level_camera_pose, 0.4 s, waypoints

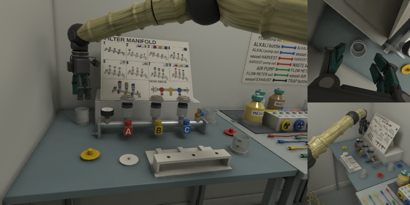R -285 229 793, 0 100 0, 55 1 -83, 74. Camera 362, 2 29 96, 100 -8 0
R429557448500600500555501417074

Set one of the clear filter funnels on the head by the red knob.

R428576449499600501556501417074
